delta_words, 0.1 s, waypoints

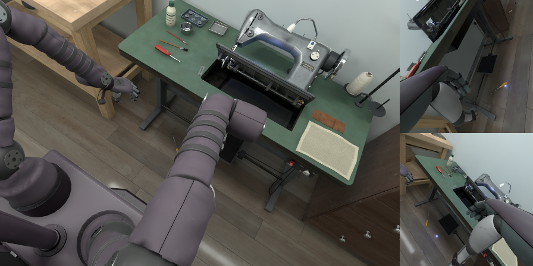R 170 662 389, 1 100 0, 21 0 98, 114, tips 15 -25 137, 21 109 140, 4 110 141, -13 110 136, -28 111 118. L -212 993 701, 0 99 14, -95 4 -32, 38, tips 15 -15 140, 21 -68 140, 4 -69 141, -12 -70 136, -27 -72 121. Camera 1646, 12 87 48, 99 -14 0

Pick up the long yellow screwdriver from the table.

R left 1 down 4 away 1t499499500m500500500r500500500l500500499 L left 1 down 4 close 1t500500500i500500500m501500500r500499500l500500500
